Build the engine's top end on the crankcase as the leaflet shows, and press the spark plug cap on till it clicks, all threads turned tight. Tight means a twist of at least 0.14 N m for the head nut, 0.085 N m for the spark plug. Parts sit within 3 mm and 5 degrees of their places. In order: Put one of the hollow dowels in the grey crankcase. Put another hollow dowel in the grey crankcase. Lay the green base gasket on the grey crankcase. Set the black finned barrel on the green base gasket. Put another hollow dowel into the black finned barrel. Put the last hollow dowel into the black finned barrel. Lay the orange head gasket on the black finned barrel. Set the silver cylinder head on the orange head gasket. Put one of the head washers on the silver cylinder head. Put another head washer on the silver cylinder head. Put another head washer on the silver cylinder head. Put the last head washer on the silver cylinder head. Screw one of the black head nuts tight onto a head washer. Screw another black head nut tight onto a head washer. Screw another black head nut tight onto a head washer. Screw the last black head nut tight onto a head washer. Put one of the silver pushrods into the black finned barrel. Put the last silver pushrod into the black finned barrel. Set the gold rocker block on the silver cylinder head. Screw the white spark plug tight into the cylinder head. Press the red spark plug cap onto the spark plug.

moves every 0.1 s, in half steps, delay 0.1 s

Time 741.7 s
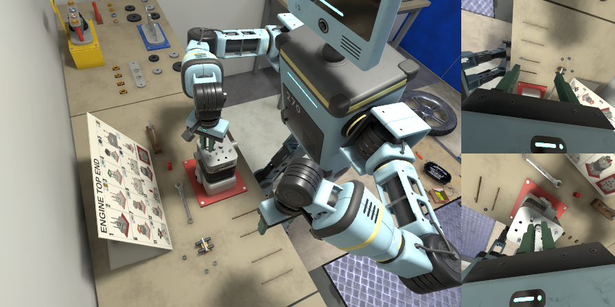C554 R493679378500600500407500537014e483637453 L538668315500600500408500460070e604637285

R506514491
R500520498
R500512500
R500506500
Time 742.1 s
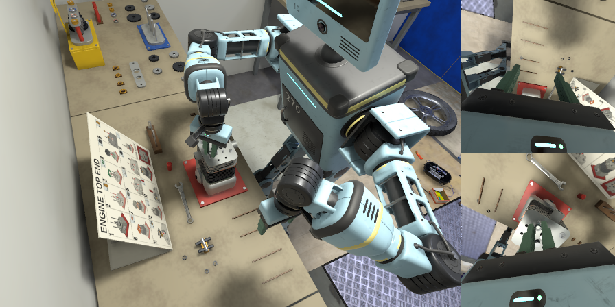C554 R494682377500600500407500537014e483637452 L538668315500600500408500460070e604638285

hold
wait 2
R498502500
R498504500
R498508500
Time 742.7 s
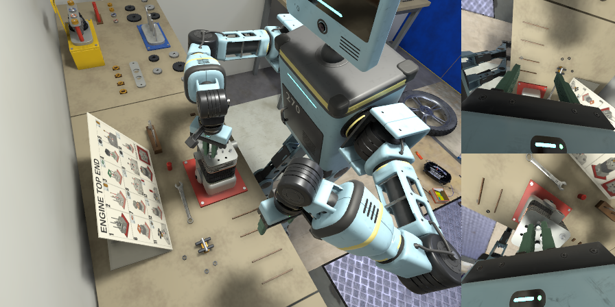C554 R493682377500600500407500537014e483638452 L538668315500600500408500460070e604638285

R498510500
R498510500
R500510500
R500512500
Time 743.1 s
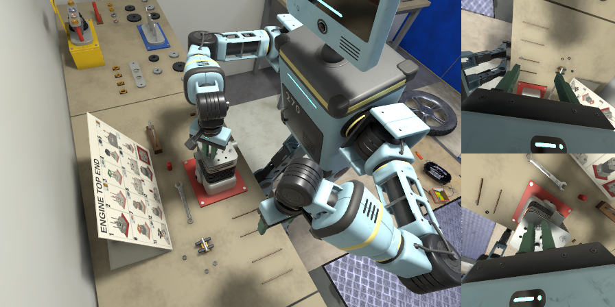C554 R493684377500600500407500537014e483638452 L538668315500600500408500460070e604638285

R498514500
R498510500
R498510500
R498512500
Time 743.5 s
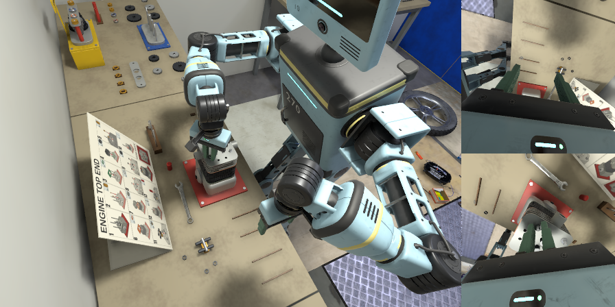C554 R493687377500600500407500537014e483640453 L538668315500600500408500460070e604638285

R498512500
R500500500
hold
hold
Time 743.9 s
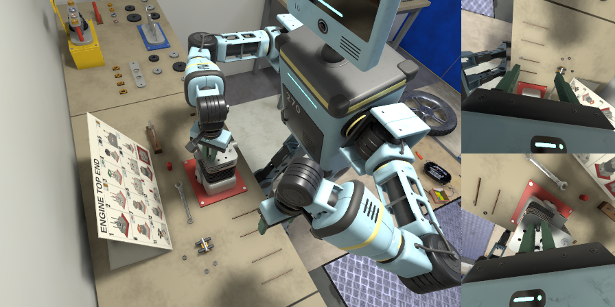C554 R493687377500600500407500537014e483640453 L538668315500600500408500460070e604638285

hold
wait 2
R498500500500500500510
R498500500500500500507
hold
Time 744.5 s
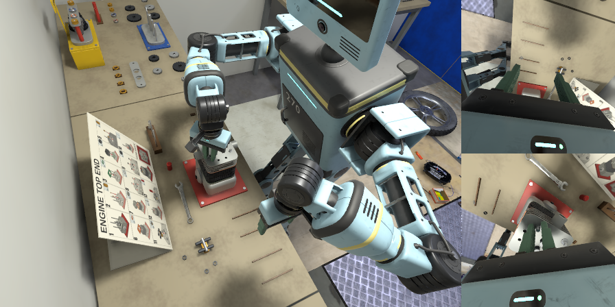C554 R493687377500600500407500537023e483640453 L538668315500600500408500460070e604638285

hold
hold
hold
R500484500 L504514507502500500495
R502468500 L508534516505500503500
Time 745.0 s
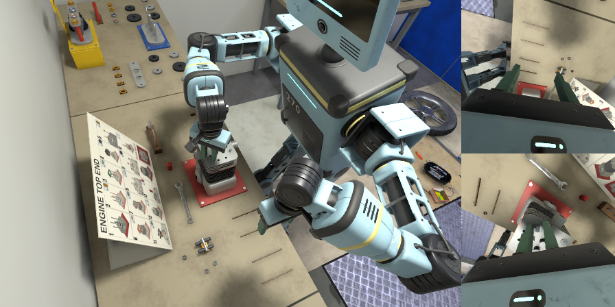C554 R493687377500600500407500537021e483639453 L538668315500600500408500460069e605638285

R501462502 L515564530513500505495
R498468510 L521590540522500510500
R489474536 L523608549534500514495
R483478570 L522614553541500518500
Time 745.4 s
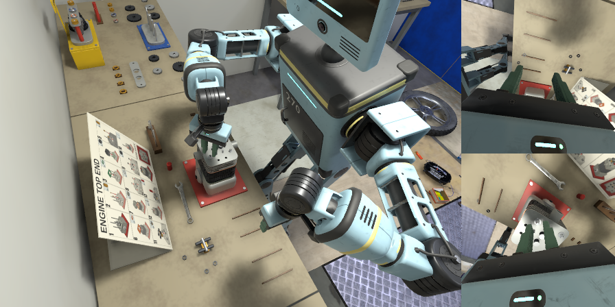C554 R493680378500600500407500537021e483636453 L541681321496599509408500460060e611643285

R476480601 L520616552549500520495
R468482622e480482619 L517614549554502521500
R467482630e489474631 L513608540554502523495
R467482630e498486627 L509600531548500522500
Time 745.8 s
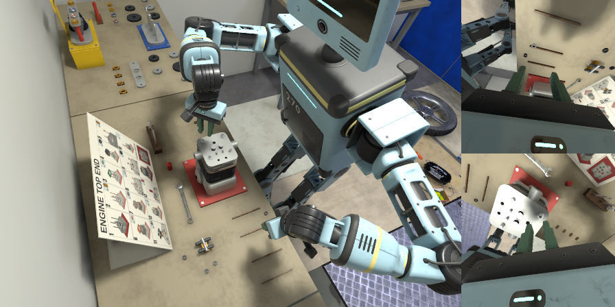C554 R487675401500600499407500537021e478633480 L545708333482586547408502461045e629650287

R468486630e507498625 L506586518539498518495
R468486630e517504626 L502568509526498512500
R466486632e528506624 L501548502513500507495
R466486632e537508620 L501532502
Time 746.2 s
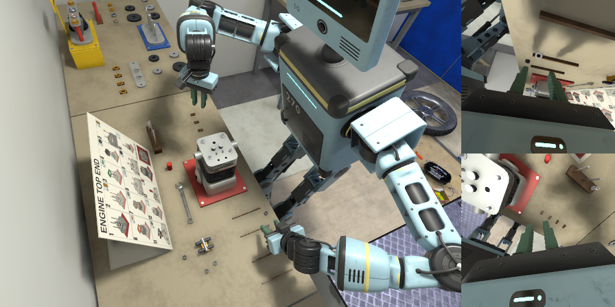C554 R480672428500600499407500537021e481633507 L546725337472569567408501461035e629654287

R467488626e543510611 L500516502502500500495
R471488619e546512598
R476490597e543512578
R482492576e536506556
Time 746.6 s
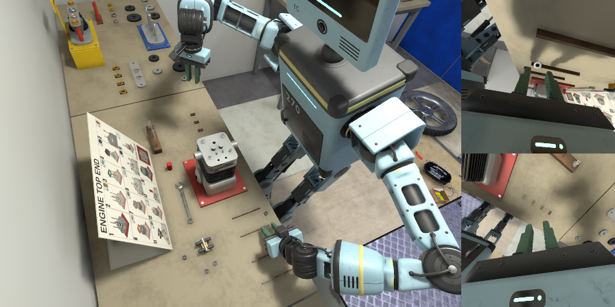C554 R474669455500600500407500537021e491636529 L546728337472568568408501461030e629655287

R485496554
R489496536
R495498519 L500502500500500500497
L500500500
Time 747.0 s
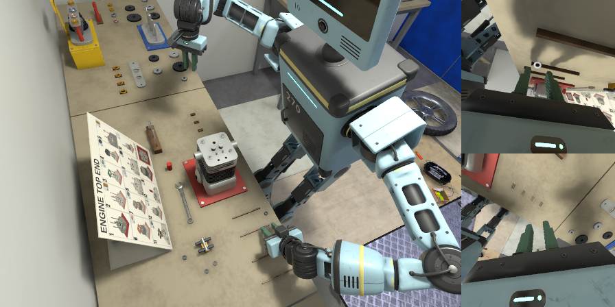C554 R471668465500600500407500537021e495636535 L546728337472568568408501461030e629655287

R500500500
hold
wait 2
L500500502
L501502506
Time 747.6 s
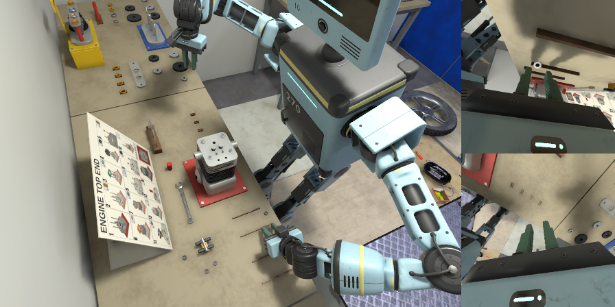C554 R471668466500600500407500537021e495636535 L546728337472568568408501461027e629655287

L500506508
L501510506
L501510504
L501510502
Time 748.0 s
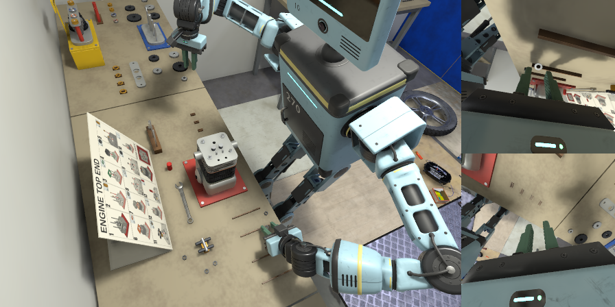C554 R471668466500600500407500537021e495636535 L546730339472568568408501461027e628656287

L499510504
L499512504
L499512504
L500510502
